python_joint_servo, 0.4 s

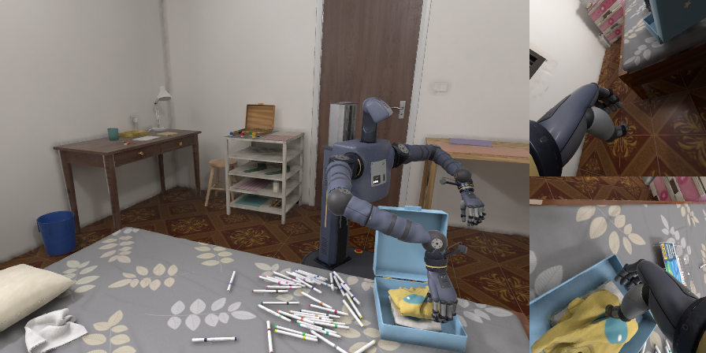R joints 82 54 -99 84 69 -65 65, 585 -347 97, -28 14 -95, 85 -43 -31, 51, tips 15 14 124, 21 80 125, 4 80 125, -13 80 121, -27 83 110. L joints 49 85 -62 128 77 -39 4, 431 271 177, 6 -6 -100, -77 64 -9, 34, tips 15 -23 124, 21 -71 125, 4 -72 125, -13 -72 122, -28 -74 109. Torso joints 370. Base. Camera 932 -1333 791, -75 60 -28, 62 78 0
right.servo_j([1.429, 0.938, -1.733, 1.467, 1.203, -1.128, 1.128])
right.gripper.move(0.051)
right.move_thumb(0.015, 0.014, 0.124)
right.move_index(0.021, 0.080, 0.125)
right.move_middle(0.004, 0.080, 0.125)
right.move_ring(-0.013, 0.080, 0.121)
right.move_little(-0.027, 0.083, 0.110)
left.servo_j([0.847, 1.490, -1.086, 2.230, 1.340, -0.687, 0.073])
left.gripper.move(0.034)
left.move_thumb(0.015, -0.023, 0.124)
left.move_index(0.021, -0.071, 0.125)
left.move_middle(0.004, -0.072, 0.125)
left.move_ring(-0.013, -0.072, 0.122)
left.move_little(-0.028, -0.074, 0.109)
torso.move(0.370)
base.move(0.000, 0.000, 0.000)

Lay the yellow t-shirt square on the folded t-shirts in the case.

right.servo_j([1.411, 0.939, -1.737, 1.479, 1.185, -1.114, 1.149])
right.move_ring(-0.013, 0.081, 0.121)
left.gripper.move(0.033)
